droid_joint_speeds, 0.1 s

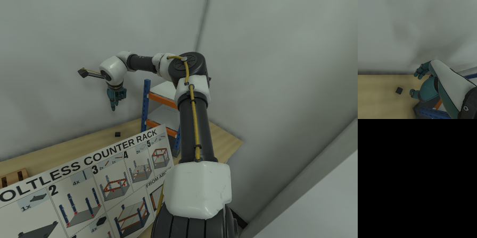R joints -13 118 65 -82 54 -129, 500 -639 184, -2 3 -100, 47 -88 -4, 37, tips 15 21 125, 24 73 126, 6 73 125, -10 40 66, -21 39 59. Torso joints 185. Base. Head -76 29. Camera 113 -94 555, 10 -84 -53, -95 -24 19

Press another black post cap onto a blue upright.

[-0.45, -0.11, 0.05, -0.15, -0.43, 0.30, 0.62, 0.000, 0.000, 0.000, 0.000, 0.000, 0.000, 0.000, 0.000, 0.000, 0.000, 0.000, 0.000, 0.000, 0.000, 0.000, 0.000, 0.000, 0.000, 0.00, 0.00, 0.00]
